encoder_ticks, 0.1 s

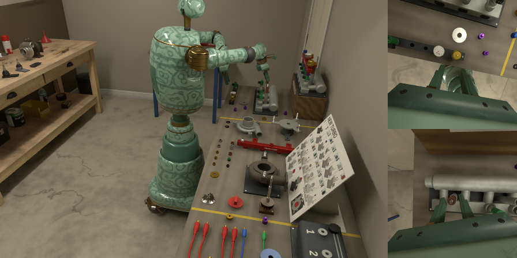R joints 93 -8 -101 48 -132 88 -132, 619 29 140, 36 -9 -93, -23 -97 1, 31. L joints 89 25 -96 132 97 -102 112, 334 40 141, 23 -12 -97, -47 -88 0, 37. Torso joints 374. Base. Camera -371 -1675 851, 23 83 -50, 96 -27 0
3108,1957,899,2594,549,3048,545,31,3063,2334,958,3552,3155,883,3328,37,374,0,0,2048

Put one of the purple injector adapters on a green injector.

3126,1960,901,2602,557,3063,537,36,3063,2333,958,3553,3156,883,3329,37,374,0,0,2048
